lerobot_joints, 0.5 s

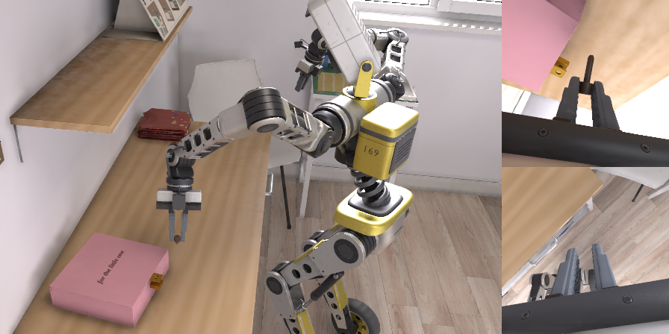R joints 124 66 -108 126 -85 83 -124, 394 -248 251, 30 2 -95, 6 -100 0, 18. L joints 9 126 -47 114 94 -65 -38, 197 581 143, -27 34 -90, -72 -69 -4, 17. Torso joints 340. Base. Camera -556 1301 1002, 51 -68 -53, -78 -63 6
{"right_j1.pos": 124.5, "right_j2.pos": 66.3, "right_j3.pos": -107.8, "right_j4.pos": 126.5, "right_j5.pos": -85.0, "right_j6.pos": 83.3, "right_j7.pos": -124.3, "right_grip.pos": 17, "left_j1.pos": 8.9, "left_j2.pos": 126.4, "left_j3.pos": -47.1, "left_j4.pos": 113.9, "left_j5.pos": 93.5, "left_j6.pos": -64.6, "left_j7.pos": -37.5, "left_grip.pos": 15, "t1.pos": 340.0, "forward.pos": 0.0, "left.pos": 0.0, "turn_left.pos": 0.0}

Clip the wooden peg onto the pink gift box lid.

{"right_j1.pos": 124.6, "right_j2.pos": 66.3, "right_j3.pos": -107.7, "right_j4.pos": 126.3, "right_j5.pos": -84.9, "right_j6.pos": 83.4, "right_j7.pos": -124.4, "right_grip.pos": 17, "left_j1.pos": 0.2, "left_j2.pos": 127.5, "left_j3.pos": -45.0, "left_j4.pos": 110.0, "left_j5.pos": 81.4, "left_j6.pos": -66.7, "left_j7.pos": -42.1, "left_grip.pos": 11, "t1.pos": 338.8, "forward.pos": 0.0, "left.pos": 0.0, "turn_left.pos": 0.0}
